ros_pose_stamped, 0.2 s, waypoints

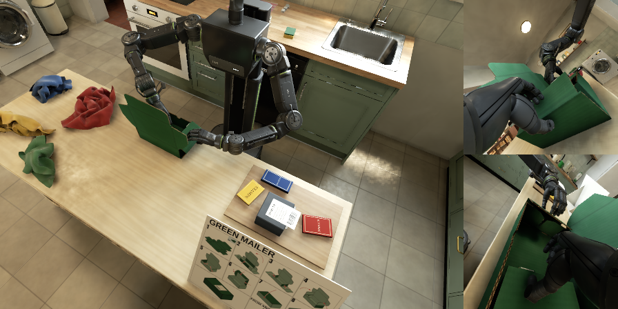R 471 -136 890, -1 -3 -100, 38 93 -3, 33, tips 16 7 92, 13 69 91, 5 37 62, -8 34 56, -18 33 50. L 492 40 895, 17 -73 -66, -15 64 -75, 41, tips 12 -13 104, 17 -68 105, 3 -66 105, -10 -68 102, -23 -69 92. Base. Camera 1068 487 1769, -54 -24 -81, -47 88 5
right_pose: {position: {x: 0.4707, y: -0.1363, z: 0.8895}, orientation: {x: -0.193, y: -0.981, z: 0.016, w: 0.002}}
right_gripper: {position: 0.0332}
right_thumb: {thumb_x: 0.0158, thumb_y: 0.0072, thumb_z: 0.0918}
right_index: {index_x: 0.0127, index_y: 0.0693, index_z: 0.0914}
right_middle: {middle_x: 0.0050, middle_y: 0.0366, middle_z: 0.0623}
right_ring: {ring_x: -0.0085, ring_y: 0.0338, ring_z: 0.0555}
right_little: {little_x: -0.0176, little_y: 0.0326, little_z: 0.0501}
left_pose: {position: {x: 0.4919, y: 0.0396, z: 0.8951}, orientation: {x: -0.104, y: 0.905, z: -0.409, w: 0.047}}
left_gripper: {position: 0.0414}
left_thumb: {thumb_x: 0.0123, thumb_y: -0.0129, thumb_z: 0.1043}
left_index: {index_x: 0.0174, index_y: -0.0678, index_z: 0.1054}
left_middle: {middle_x: 0.0032, middle_y: -0.0661, middle_z: 0.1049}
left_ring: {ring_x: -0.0101, ring_y: -0.0675, ring_z: 0.1022}
left_little: {little_x: -0.0227, little_y: -0.0686, little_z: 0.0918}
base: {forward: 0.0000, left: 0.0000, turn_left: 0.000}

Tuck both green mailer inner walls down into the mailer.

right_pose: {position: {x: 0.4712, y: -0.1363, z: 0.8821}, orientation: {x: -0.192, y: -0.981, z: 0.005, w: 0.001}}
right_gripper: {position: 0.0334}
right_thumb: {thumb_x: 0.0150, thumb_y: 0.0074, thumb_z: 0.0946}
right_index: {index_x: 0.0133, index_y: 0.0696, index_z: 0.0912}
right_middle: {middle_x: 0.0050, middle_y: 0.0367, middle_z: 0.0619}
right_ring: {ring_x: -0.0085, ring_y: 0.0338, ring_z: 0.0548}
right_little: {little_x: -0.0182, little_y: 0.0327, little_z: 0.0494}
left_pose: {position: {x: 0.4915, y: 0.0190, z: 0.8971}, orientation: {x: -0.055, y: 0.954, z: -0.294, w: 0.019}}
left_gripper: {position: 0.0261}
left_thumb: {thumb_x: 0.0135, thumb_y: -0.0217, thumb_z: 0.1039}
left_index: {index_x: 0.0174, index_y: -0.0607, index_z: 0.1050}
left_middle: {middle_x: 0.0033, middle_y: -0.0584, middle_z: 0.1047}
left_ring: {ring_x: -0.0101, ring_y: -0.0573, ring_z: 0.1022}
left_little: {little_x: -0.0227, little_y: -0.0599, little_z: 0.0918}
base: {forward: 0.0000, left: -0.0001, turn_left: -0.001}
